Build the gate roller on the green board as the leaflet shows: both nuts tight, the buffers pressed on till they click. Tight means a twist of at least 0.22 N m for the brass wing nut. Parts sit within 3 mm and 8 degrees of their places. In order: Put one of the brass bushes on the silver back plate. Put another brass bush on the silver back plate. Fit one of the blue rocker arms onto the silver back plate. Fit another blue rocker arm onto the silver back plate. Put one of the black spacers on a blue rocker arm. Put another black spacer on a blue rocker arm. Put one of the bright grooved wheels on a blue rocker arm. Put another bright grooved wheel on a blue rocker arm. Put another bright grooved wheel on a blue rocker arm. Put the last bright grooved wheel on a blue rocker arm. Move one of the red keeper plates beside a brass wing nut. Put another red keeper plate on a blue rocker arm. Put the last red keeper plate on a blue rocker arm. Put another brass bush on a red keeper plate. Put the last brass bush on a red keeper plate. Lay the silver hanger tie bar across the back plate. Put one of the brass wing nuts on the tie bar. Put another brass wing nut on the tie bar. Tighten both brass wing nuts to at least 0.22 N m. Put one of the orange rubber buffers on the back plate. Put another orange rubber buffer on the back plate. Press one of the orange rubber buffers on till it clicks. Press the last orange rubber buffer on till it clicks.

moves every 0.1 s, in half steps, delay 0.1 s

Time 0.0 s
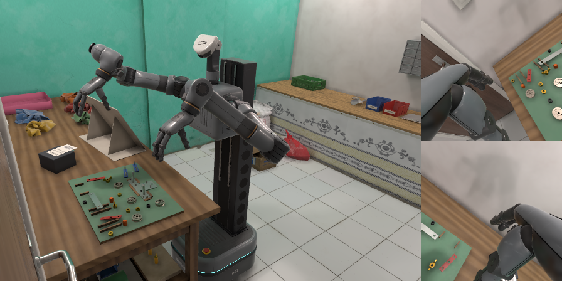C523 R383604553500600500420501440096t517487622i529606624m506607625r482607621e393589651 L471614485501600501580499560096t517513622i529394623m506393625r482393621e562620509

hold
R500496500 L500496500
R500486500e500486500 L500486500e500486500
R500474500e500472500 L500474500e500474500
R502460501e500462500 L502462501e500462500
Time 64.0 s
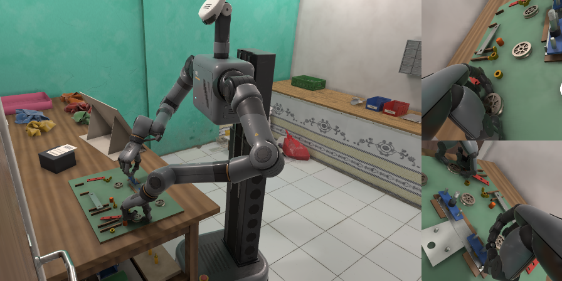C523 R421671541500600499451499413001t516532607i525556609m506545564r486543556e448625651 L439683479500600500599500484022t517481608i526428609m506456575r487460566e546608461

R500512500 Lt500502500i499505500
R499512502 Lt501501499i500501499
R499512502 Lt501497499i500502498m500500498r500500498
R500512500 Lt501493499i500504498m500500497r500500497
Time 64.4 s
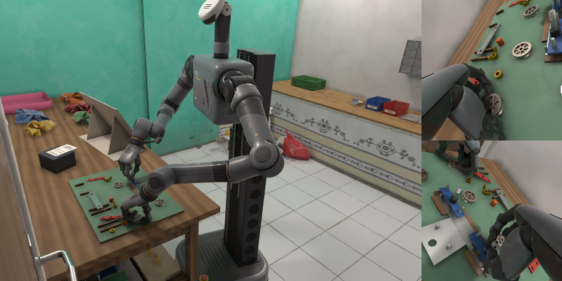C523 R420674541500600499451499413001t516532607i525556609m506545564r486543556e449626651 L439683479500600500599500484022t517482607i526430609m506456575r487460566e546608461

R500512500 Lt500494499m500500497
R500510500 Lt500494499i499506499m500500497r500500497
R500510500 Lm500500497r500500497
R500510500 Lm500500497
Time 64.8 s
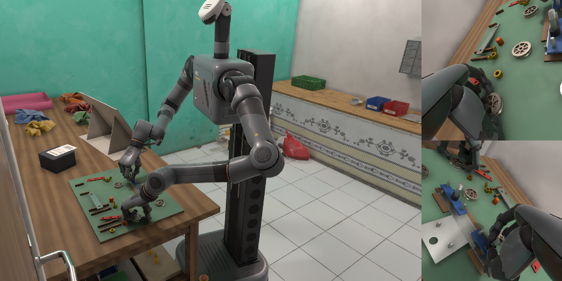C523 R420676541500600500451499413001t516532607i525556609m506545564r486543556e449626651 L439683479500600500599500484019t517479607i526431609m506456571r487460562e546608461

R500508500 Li500506498m500500497r500500497
hold
Lm500500497r500499497
hold
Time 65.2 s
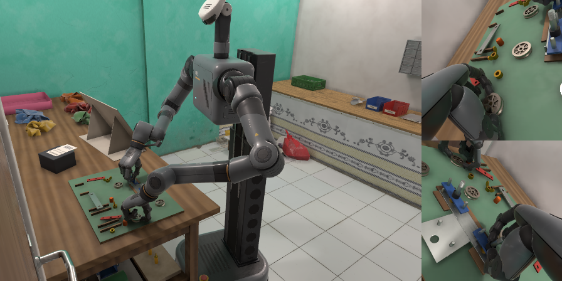C523 R421677541500600499451499413001t516532607i525556609m506545564r486543556e450627651 L439683479500600500599500484019t517478608i526431609m506456567r487460559e546608461

Lm500500497
Lm500499498r500499499
Rt502504498i500495497
Rt501502499i500498499 L500484504
R500502500t500499500i500501500 L501468513
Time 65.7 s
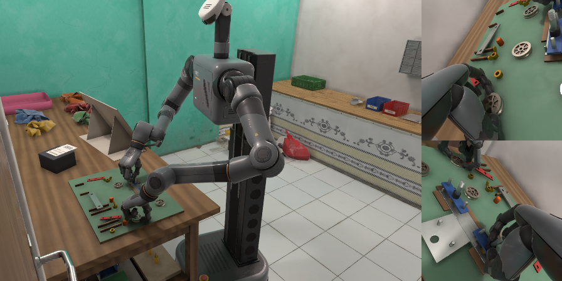C523 R421677541500600499451499413001t516532607i525556609m506545564r486543556e450627651 L439683479500600500599500484019t517478608i526431609m506455564r487458557e546608461

Rt500499500 L504460537500490500500
R502496501 L509462560499480497500
R501476503i500501500 L510468578499472497500
R497456501t500497500i500504500 L510478587500470500500
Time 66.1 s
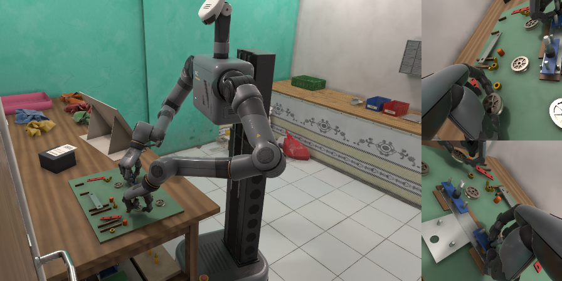C523 R421677541500600500451499413004t516531607i525557609m506545564r486543556e450627651 L440676487501600500600499491019t517478608i526430609m506455564r487458557e549610464

R483442493500494500500t500490501i501512500m500499504r500498504 L511486590500472500500
R467444486501486498500t501486500i502516499m500499507r500497506 L509490585500474500500
R449486476501478498500t501488501i502515500m500499507r500497507 L506498566500480500500
R438536471501476498500t501494500i501508500m500500506r500499506 L504506545500488500500
